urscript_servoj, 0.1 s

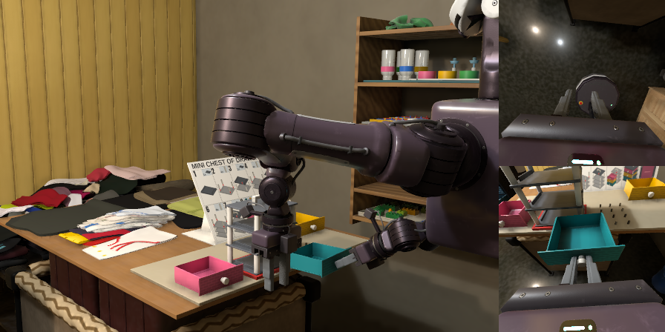R joints 65 50 -123 121 43 -62 -112, 482 -128 55, 83 7 -55, 8 -100 0, 16. L joints 108 51 -118 118 -73 4 -25, 412 214 115, 0 0 -100, 0 -100 0, 36. Torso joints 786. Base. Camera -321 1008 554, 71 -69 -17, -70 -72 0
servoj([1.1270, 0.8709, -2.1403, 2.1069, 0.7524, -1.0838, -1.9531]) # right
rq_move(217) # right
servoj([1.8912, 0.8931, -2.0513, 2.0655, -1.2795, 0.0679, -0.4397]) # left
rq_move(171) # left
set_torso([0.786])
set_base([0.000, 0.000, 0.0000])

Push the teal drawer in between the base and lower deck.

servoj([1.1168, 0.7175, -2.1355, 2.0512, 0.8016, -1.1612, -1.9783]) # right
rq_move(255) # right
servoj([1.8915, 0.8946, -2.0511, 2.0677, -1.2795, 0.0673, -0.4389]) # left
set_base([0.000, 0.000, -0.0001])
